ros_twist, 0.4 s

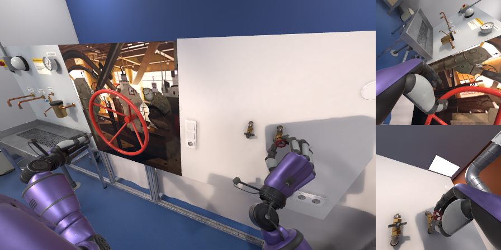R 802 -174 1167, 100 2 1, 0 -61 79, 33, tips 25 51 216, 37 111 219, 7 110 218, -22 108 213, -48 112 191. L 624 980 1052, 99 -12 4, -13 -92 36, 66, tips 26 -36 217, 37 -128 219, 7 -128 219, -22 -129 213, -48 -133 191. Camera 132 34 1558, 82 33 -47, 37 -93 -1

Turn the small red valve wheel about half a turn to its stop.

right_twist: {linear: {x: 0.000, y: -0.003, z: 0.003}, angular: {x: 1.05, y: 0.00, z: 0.00}}
right_gripper: {position: 0.018}
right_thumb: {thumb_x: 0.000, thumb_y: 0.000, thumb_z: 0.000}
right_index: {index_x: 0.000, index_y: 0.000, index_z: 0.000}
right_middle: {middle_x: 0.000, middle_y: 0.000, middle_z: 0.000}
right_ring: {ring_x: 0.000, ring_y: 0.000, ring_z: 0.000}
right_little: {little_x: 0.000, little_y: 0.000, little_z: 0.000}
left_twist: {linear: {x: 0.000, y: 0.000, z: 0.000}, angular: {x: 0.00, y: 0.00, z: 0.00}}
left_gripper: {position: 0.067}
left_thumb: {thumb_x: 0.000, thumb_y: 0.000, thumb_z: 0.000}
left_index: {index_x: 0.000, index_y: 0.000, index_z: 0.000}
left_middle: {middle_x: 0.000, middle_y: 0.000, middle_z: 0.000}
left_ring: {ring_x: 0.000, ring_y: 0.000, ring_z: 0.000}
left_little: {little_x: 0.000, little_y: 0.000, little_z: 0.000}
